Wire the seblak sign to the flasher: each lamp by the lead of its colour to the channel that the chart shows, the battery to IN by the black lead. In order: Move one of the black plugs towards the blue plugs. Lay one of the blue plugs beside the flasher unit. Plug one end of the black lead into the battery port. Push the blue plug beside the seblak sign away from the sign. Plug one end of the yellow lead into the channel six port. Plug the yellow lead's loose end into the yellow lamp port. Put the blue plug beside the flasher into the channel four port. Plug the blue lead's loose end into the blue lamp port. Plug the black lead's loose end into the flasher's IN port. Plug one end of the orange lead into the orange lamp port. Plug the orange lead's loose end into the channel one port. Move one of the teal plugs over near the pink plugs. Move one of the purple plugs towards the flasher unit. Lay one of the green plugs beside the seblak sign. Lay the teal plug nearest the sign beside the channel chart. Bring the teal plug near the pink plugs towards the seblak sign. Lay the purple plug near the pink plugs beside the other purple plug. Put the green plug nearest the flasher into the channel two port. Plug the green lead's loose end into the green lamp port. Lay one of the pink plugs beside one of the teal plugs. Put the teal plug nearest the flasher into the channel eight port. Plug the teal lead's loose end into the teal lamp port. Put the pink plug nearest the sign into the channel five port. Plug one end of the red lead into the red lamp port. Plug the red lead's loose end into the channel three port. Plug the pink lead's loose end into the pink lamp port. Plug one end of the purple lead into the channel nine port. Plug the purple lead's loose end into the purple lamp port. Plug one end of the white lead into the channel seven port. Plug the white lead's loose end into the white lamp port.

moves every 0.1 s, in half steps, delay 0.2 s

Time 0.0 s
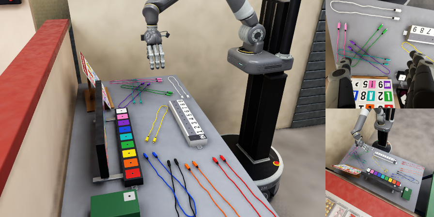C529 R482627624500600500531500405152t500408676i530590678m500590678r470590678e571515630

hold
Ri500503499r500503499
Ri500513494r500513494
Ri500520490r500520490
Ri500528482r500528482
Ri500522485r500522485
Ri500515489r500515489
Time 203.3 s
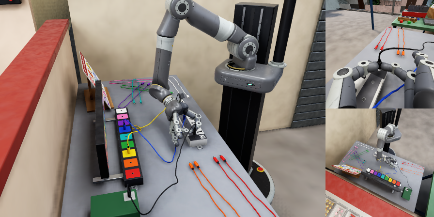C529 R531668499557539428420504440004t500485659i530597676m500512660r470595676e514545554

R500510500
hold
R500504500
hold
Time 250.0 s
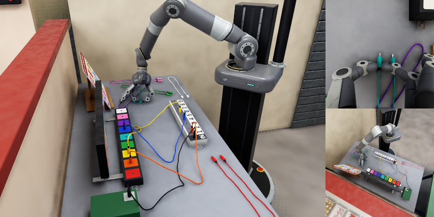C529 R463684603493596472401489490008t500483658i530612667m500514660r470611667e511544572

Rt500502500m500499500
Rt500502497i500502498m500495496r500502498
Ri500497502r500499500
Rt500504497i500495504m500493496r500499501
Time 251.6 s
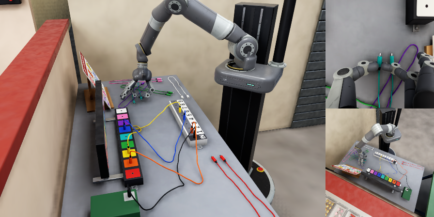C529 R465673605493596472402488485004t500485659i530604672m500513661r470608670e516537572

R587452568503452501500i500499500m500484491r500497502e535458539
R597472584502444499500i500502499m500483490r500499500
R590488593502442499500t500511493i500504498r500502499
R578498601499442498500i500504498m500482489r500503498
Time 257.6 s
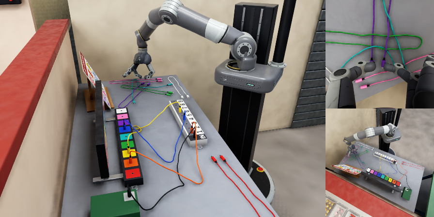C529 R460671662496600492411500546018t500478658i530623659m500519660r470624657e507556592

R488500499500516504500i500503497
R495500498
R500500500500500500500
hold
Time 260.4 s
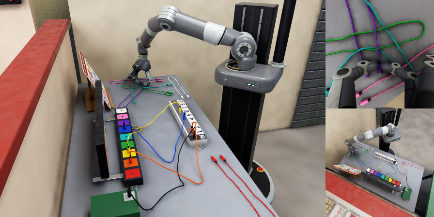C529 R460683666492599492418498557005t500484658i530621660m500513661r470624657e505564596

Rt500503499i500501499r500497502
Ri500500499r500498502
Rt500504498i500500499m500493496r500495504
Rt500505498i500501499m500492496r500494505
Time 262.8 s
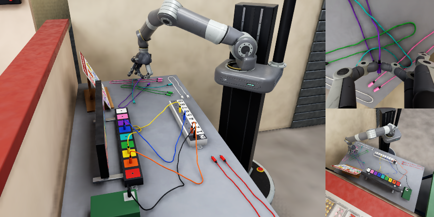C529 R465669658496600497436499576004t500485658i530606671m500512661r470605672e506554581

R532500420502572495500i500506496m500477484r500498501e502510401
R525502419500572496500t500515491m500476484e504520402
R517502416503572497500t500515490m500475483
R511502412507572497500t500516490
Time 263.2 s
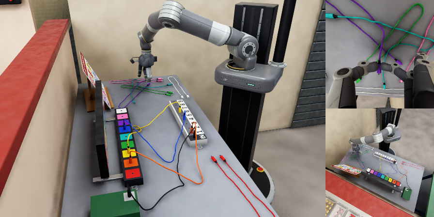C529 R472668641500600501486499599003t500485658i530606671m500512661r470601673e507556558

R506502410511572495500m500474482
R500508417513566494500
R498518433515554493500t500517489i500502498m500473481r500498501e523570409
R496532451513538494500
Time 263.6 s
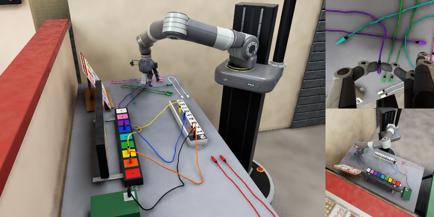C529 R474668622505600508539491591003t500485658i530608670m500512661r470601674e512565533

R496546471509522496500t500518488i500502499m500472479r500497501
R499546487504510498500
R501540497t500518487i500504497m500471478r500498501
R500530500
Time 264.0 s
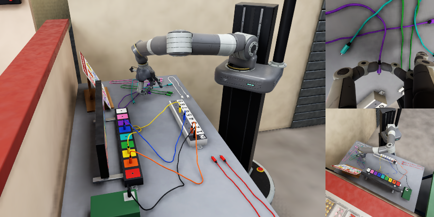C529 R473677614510598514557483580003t500485658i530606672m500512661r470598675e514578524

R500524500t500516489i500501500m500474481r500496502
R500516500t500513492i500499500m500479486r500492503
R500508500t500509494m500484490
R500504500i500498501r500497501
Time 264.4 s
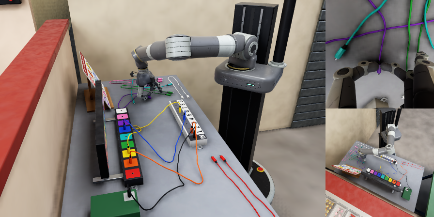C529 R473683614510599514557483581003t500485658i530605672m500512661r470594676e513581524

Ri500496502r500502500
hold
hold
Rt500509495i500500499m500485491r500503499
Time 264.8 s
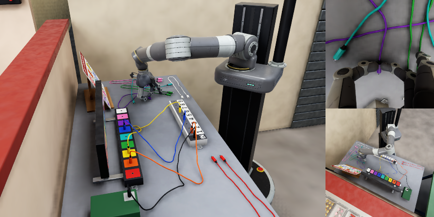C529 R473683614510599514557483581003t500485658i530601674m500512661r470593677e513581524

Rt500503497i500509495m500493495r500513493
Rt500495500i500519487m500504498r500522487
Rt500491501i500522484m500510499
Rt500491501i500516487m500511500r500516489
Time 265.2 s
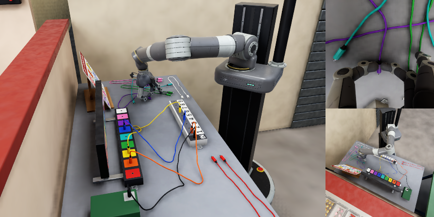C529 R473683614510599514557483581004t500484658i530609669m500512660r470603672e513581524

Rt500494500r500513490
Rm500503500r500510492
hold
hold
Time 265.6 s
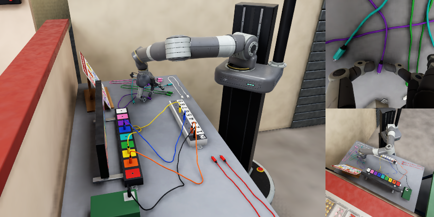C529 R473683614510599514557483581022t500476658i530624657m500522660r470622659e513581524

hold
R502498499
hold
R500492500
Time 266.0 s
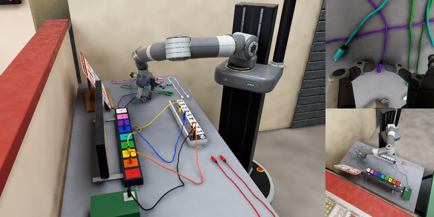C529 R473683614510599514557483581022t500476658i530624657m500522660r470624657e513581524

R500482500
R500470500
R500454500
R500450500
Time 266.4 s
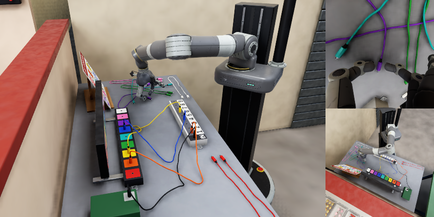C529 R473679614510599514557483581022t500476658i530624657m500522660r470624657e514579524

R500472500
hold
hold
hold
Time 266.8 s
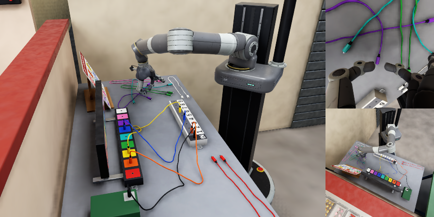C529 R473672614509599514557483581022t500476658i530624657m500522660r470624657e515574524

R505496502499500498500t500503500m500498500
R511494506498500495500t500503499i500500501m500497499
R530492513492498486500t500508497i500497503m500490496r500495504e488490523
R549492522486494478500t500502499i500499501m500497499r500500501
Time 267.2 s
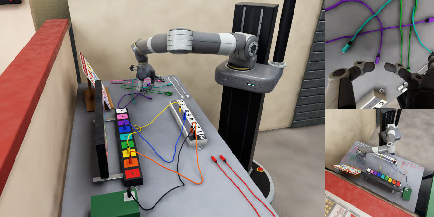C529 R474672615511598513556483581020t500478658i530625656m500521659r470624657e514573525

R574494533480492470500t500507497i500494505m500490496r500495504
R590498539475490463500t500499501i500501499m500500501r500502498
R587500538474492461500t500498502i500502498m500504503r500503498
R576500534476494467500
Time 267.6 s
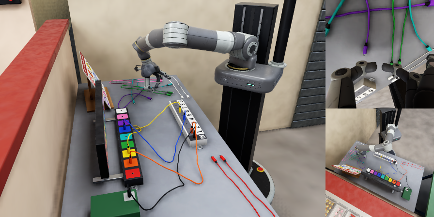C529 R490671621532595501548483586006t500483656i530621660m500512656r470621660e509568538

R554500522483494477500m500504502
R533500514489496485500
R515500504
R505500502
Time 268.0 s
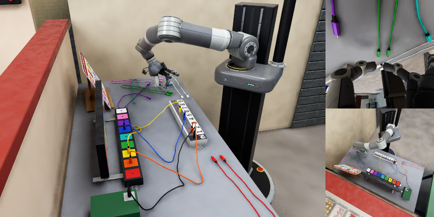C529 R503671626549587490541487590015t500480658i530624657m500518660r470625657e504568551

hold
hold
R501518497499502498500
R505536496500504500500
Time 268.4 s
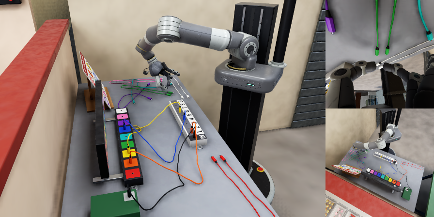C529 R504671626549586490541487590015t500480658i530624657m500518660r470625657e504568551

R505544496500506500500
R505540496e493532499
R502530499e495526498
R500522500
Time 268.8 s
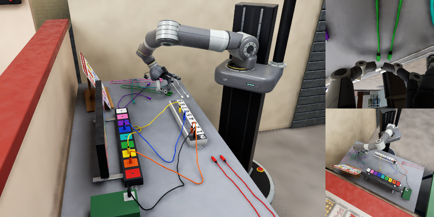C529 R505679625550586488544487589015t500480658i530624657m500518660r470625657e503574552

R500514500501502502500
R500510500
R500506500
hold
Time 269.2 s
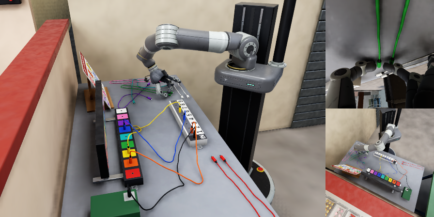C529 R505683625549586488545487588015t500480658i530624657m500518660r470625657e502577552

hold
Rt500506500m500496501
hold
Rt500506500m500496501
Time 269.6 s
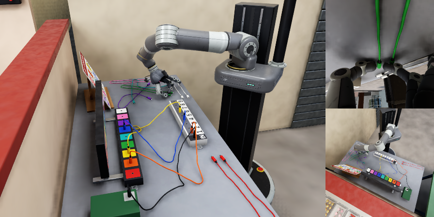C529 R504683625549586488545487588014t500480658i530624657m500517660r470625657e502577552

Rt500504500m500495500
Rt500503500m500495500
Rt500502498i500499501m500495497r500499501
Rt500509493i500496504m500484490r500496503
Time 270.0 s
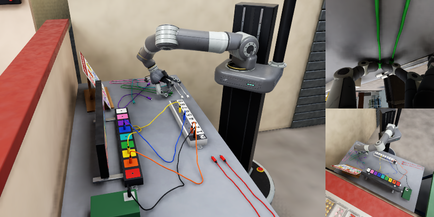C529 R504683625549586488545487588005t500485659i530624657m500513660r470625657e502577552

Rt500516488i500493506m500474481r500493506
Rt500518487i500492506m500472479r500492506
Rt500519487i500492506m500470479r500492506
Ri500492506r500492506
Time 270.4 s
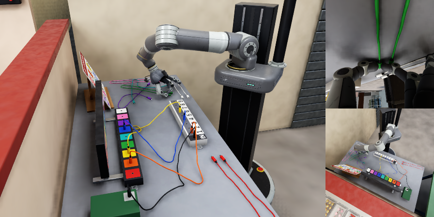C529 R504683625549586488545487588005t500485658i530618662m500513660r470619662e502577552

Ri500492505r500492505
Rt500520486i500492505r500492505
Ri500492505r500492505
Ri500492505r500492505
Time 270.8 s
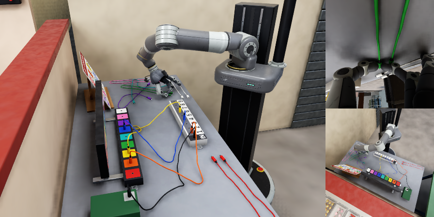C529 R504683625549586488545487588004t500485659i530611667m500512660r470609669e502577552

Ri500492505r500492505
Ri500492505m500470478r500492504
R501500497
R501490497
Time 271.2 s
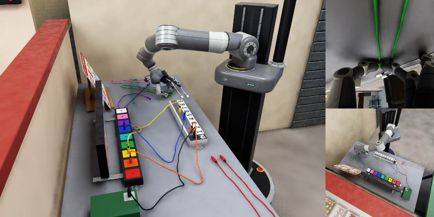C529 R504683626549586489545486588004t500485659i530609668m500512660r470600674e502577552

R501476497i500492505r500497501
R500452500i500492505
R500430500t500516489i500492504m500475483r500496502
R498414496500500500500t500513491i500493503m500479487r500495502
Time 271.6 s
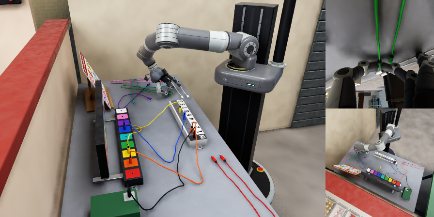C529 R505677625549586488545487588004t500485659i530601673m500512660r470595676e503572552

R493414490502504505500t500514490i500496501m500478485r500497501
R480428476506510517500t500516489i500497501m500475483r500499500e532444464
R467448456509518529500t500518487i500499500m500473480r500502499e538458439
R447472431515528539500t500520486m500470478
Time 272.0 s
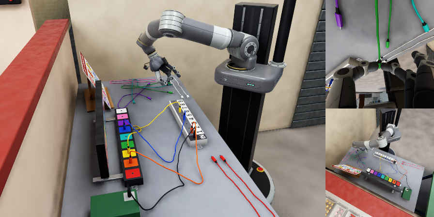C529 R502659623542590488549488586004t500485659i530594676m500512661r470592677e509559547

R431488415520534544500t500516488i500497501m500475482r500499501e562478398
R416494406517538534500t500513491m500479487r500498501e559492406
R407498406511542519500t500515490i500499501m500477484r500499501
R397502408500544500500t500517488i500501500m500474482r500501500
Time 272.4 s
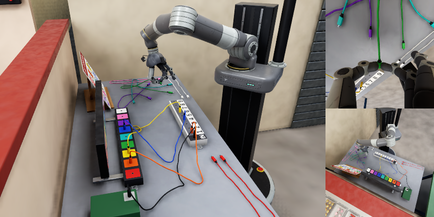C529 R487655605512599494571495570004t500485659i530592677m500512660r470592677e521555526

R394502416487542482500t500519487m500472479r500502499
R407504434476536471500t500520486i500502499m500470478
R421506450471530469500
R432512460471524469500
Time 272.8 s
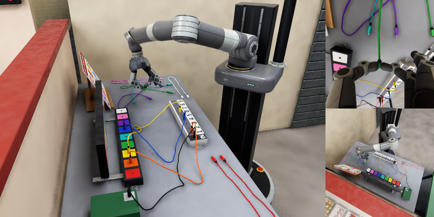C529 R465656586520597484589490545004t500485659i530593677m500512660r470593677e516563528

R444530468472520471500
R457548478478516479500
R478562490487508490500
R497568497493502499500
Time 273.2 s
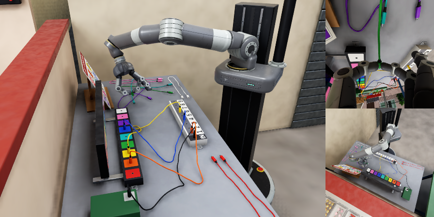C529 R452662578535586463591477534004t500485659i530594676m500512661r470594677e504572548

R503568501e489550505
R501560502e493546499
R501546502
R501532502
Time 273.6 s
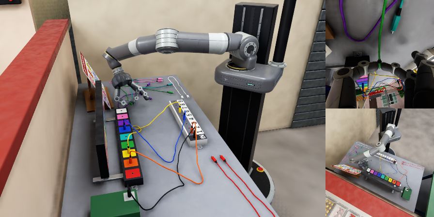C529 R452676577536584460591477534004t500485659i530594676m500512661r470594677e501583550

R501524502t500519486m500471479
R500518500t500516489i500497501m500476483r500498501
R500510500t500513491i500494503m500480487r500494502
R500504500t500509493i500495502m500485491r500496502
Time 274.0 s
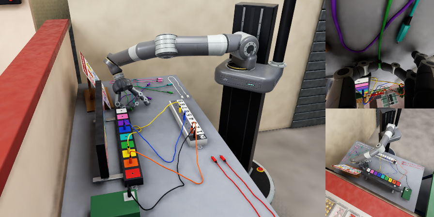C529 R452682578536584460591477534004t500485659i530594676m500512660r470593677e501587551

Rt500510493i500499501m500484490r500499500
Rt500512492i500501500m500481488r500503499
Rt500514490i500502499m500478485r500504499
Rt500516489m500475483
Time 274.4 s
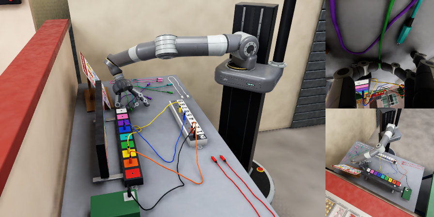C529 R452682578535584460591478534004t500485659i530593677m500512661r470590678e501587551

R500500500t500517488m500474481r500502499
hold
hold
hold
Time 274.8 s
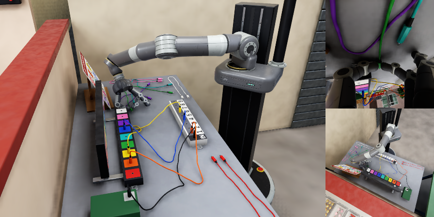C529 R452682578535584460592478534004t500485659i530594676m500512661r470594677e501587551

Rt500513492m500479487
Rt500505497m500492496
R500502500t500499500m500501500
Rt500498500m500502500
Rt500496500m500504500
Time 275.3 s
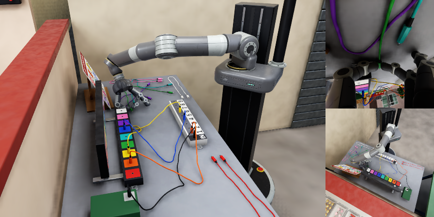C529 R452682578535584460592478534004t500485659i530594676m500512661r470594676e501587551

Rt500494500m500505500
R499502498t500489500i500515492m500508499r500514493
Rt500488501r500517491
Rt500488502i500523486r500521488
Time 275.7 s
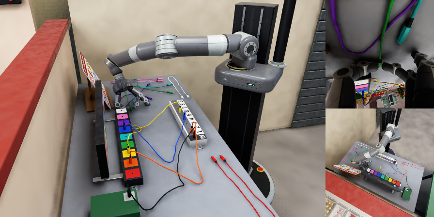C529 R452682578535585460592478534010t500483657i530594676m500517661r470594676e501587551

R501504497t500491501i500519487r500518488
Rt500493501i500515489r500514490
Rt500494502r500508493
Rr500504496
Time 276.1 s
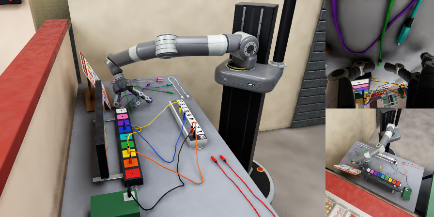C529 R452682578534585459592479533024t500475657i530619662m500522660r470618663e501587551

R501504497t500496503r500504496
R501502497t500497503i500501499r500503497
R499492498t500498502
R501478497t500499502
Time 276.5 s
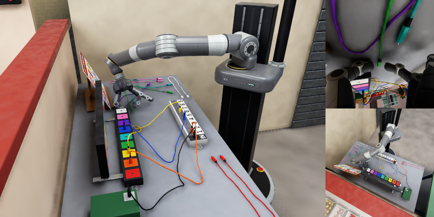C529 R452682578534585459592479533026t500473657i530624658m500522660r470621661e501586550

R501458497t500502500r500503497
R500448500t500504499r500503497
R500464500t500504499
Rr500506494
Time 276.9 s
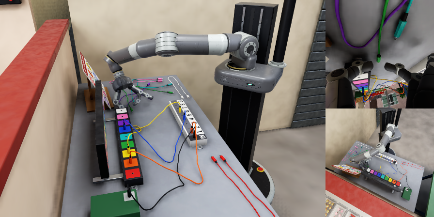C529 R452675578535585460592478533026t500472659i530624657m500522660r470619662e502581550

R500500500
hold
hold
hold
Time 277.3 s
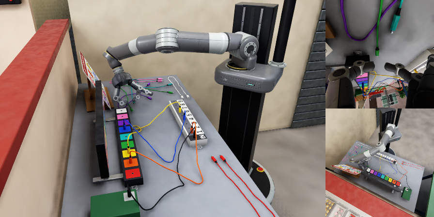C529 R452672578535584460592478534023t500475658i530624657m500522660r470619662e502580550

R500498509500502500500m500499500r500506495
R500494524501504502500t500505498i500497502m500492497r500504497
R502492554500506509500t500503499i500501500m500497500r500505495
R503492580499508513500t500506497i500498501m500492496r500501499
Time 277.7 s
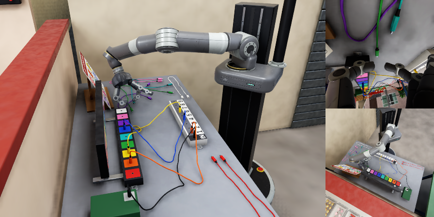C529 R452672579535584459592478533023t500476658i530624657m500522660r470621661e502579551

R503496599500512515500t500512494i500495504m500484491r500497502
R502498602499512513500t500501500i500501500m500498500r500501499
R501498576500508511500t500504499i500498502m500494499r500496503e494500540
R501500546501506508500t500495504i500504497m500511507r500504497e496506520
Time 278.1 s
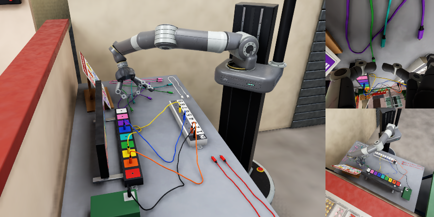C529 R452671598524587457596487526002t500484655i530621660m500509654r470622659e500577562

R502500519
Rt500496502
hold
Rm500501500
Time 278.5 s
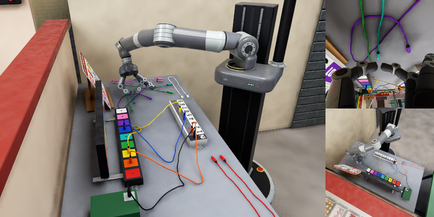C529 R452671607518588456597491523012t500481657i530623659m500516660r470625657e500578565

R501504497
R503518488500498500500
R506534475500496500500
R507542471500494500500
